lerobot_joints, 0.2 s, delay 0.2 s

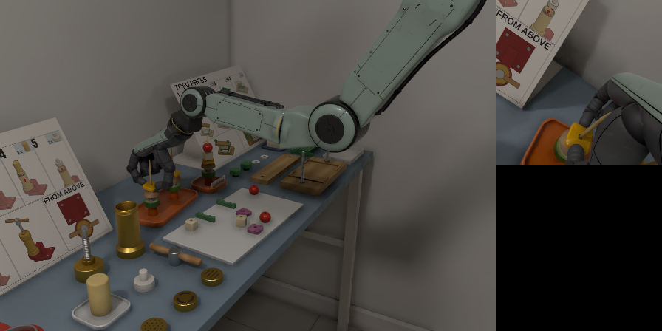R joints 4 27 69 9 -59 -4, 763 3 82, 1 11 -99, 100 0 1, 15, tips 22 32 129, 23 78 130, 8 54 78, -13 51 69. Torso joints 720. Camera 38 876 577, 43 -83 -36, -89 -46 0
{"j1.pos": 4.3, "j2.pos": 26.8, "j3.pos": 69.3, "j4.pos": 9.1, "j5.pos": -59.1, "j6.pos": -4.3, "grip.pos": 13, "thumb_x.pos": 22.3, "thumb_y.pos": 31.7, "thumb_z.pos": 129.4, "index_x.pos": 23.4, "index_y.pos": 78.3, "index_z.pos": 129.9, "middle_x.pos": 8.1, "middle_y.pos": 53.5, "middle_z.pos": 77.6, "ring_x.pos": -13.3, "ring_y.pos": 51.1, "ring_z.pos": 68.7, "t1.pos": 719.6}

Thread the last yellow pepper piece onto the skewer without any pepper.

{"j1.pos": 4.3, "j2.pos": 26.7, "j3.pos": 68.3, "j4.pos": 9.2, "j5.pos": -58.0, "j6.pos": -4.5, "grip.pos": 0, "thumb_x.pos": 22.7, "thumb_y.pos": 34.5, "thumb_z.pos": 127.5, "index_x.pos": 23.1, "index_y.pos": 75.3, "index_z.pos": 129.2, "middle_x.pos": 8.1, "middle_y.pos": 53.5, "middle_z.pos": 77.5, "ring_x.pos": -13.3, "ring_y.pos": 51.1, "ring_z.pos": 68.6, "t1.pos": 719.6}
